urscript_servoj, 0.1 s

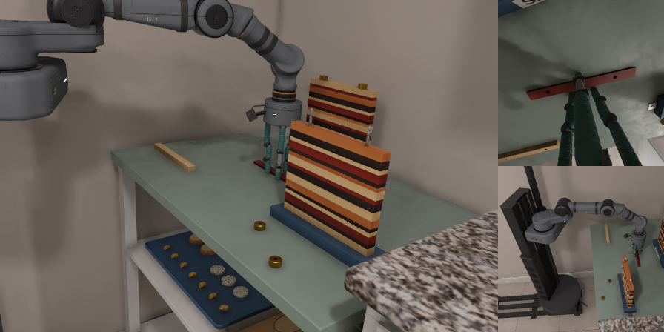R joints -32 22 83 42 -18 66 -55, 682 176 18, -1 0 -100, 73 -68 -1, 43. Torso joints 839. Base. Camera 312 -924 442, 24 91 -34, 97 -23 5
servoj([-0.5632, 0.3786, 1.4457, 0.7285, -0.3085, 1.1481, -0.9545])
rq_move(170)
set_torso([0.839])
set_base([0.000, 0.000, 0.0000])

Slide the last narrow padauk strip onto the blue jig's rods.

servoj([-0.5674, 0.3832, 1.4494, 0.7324, -0.3046, 1.1360, -0.9511])
